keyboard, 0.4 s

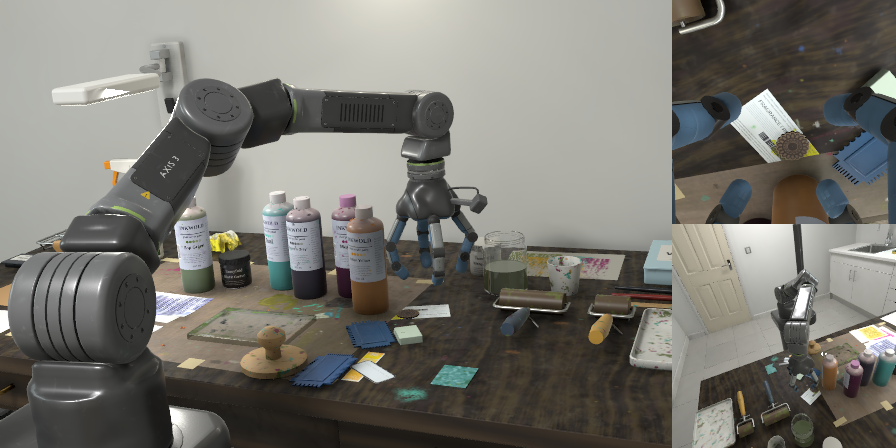R 119 446 1349, 0 100 0, -100 0 -9, 77, tips 0 -48 147, 45 0 147, 0 45 147, -45 0 147. Camera 532, -2 26 97, 100 8 0

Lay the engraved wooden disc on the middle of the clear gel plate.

> a3 f20 w9 q3 z17 thumb 0 -8 -1 index 10 0 0 middle 0 10 0 ring -10 0 0
